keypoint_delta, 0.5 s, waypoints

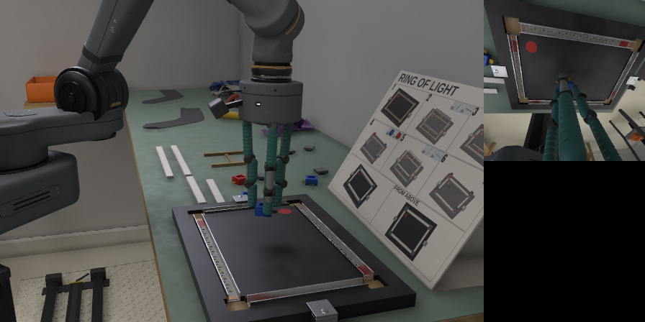R 41 300 734, -2 100 -4, 91 0 -42, 33. Base. Camera 381, 0 30 95, 100 0 0

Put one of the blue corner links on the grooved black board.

R466504341499497471491499508 B500500500
